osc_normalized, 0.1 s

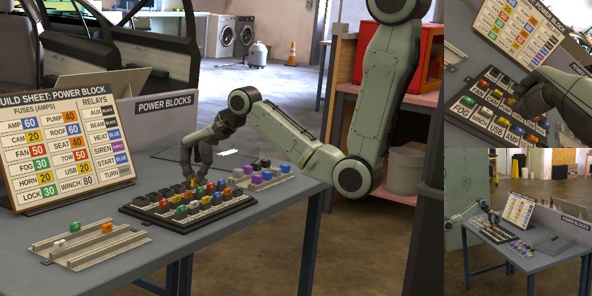R 557 54 96, 0 1 -100, 100 2 0, 2, tips 20 45 148, 30 67 150, 9 66 149, -14 52 68. Base. Camera -454 1342 613, 57 -78 -25, -80 -60 8

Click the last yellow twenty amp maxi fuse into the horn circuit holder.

[-0.029, -0.147, 0.000, 0.000, 0.000, 0.000, 1.00, 0.000, 0.000, 0.000, 0.000, 0.000, 0.000, 0.000, 0.000, 0.000, 0.000, 0.000, 0.000, 0.000, 0.000, 0.000]
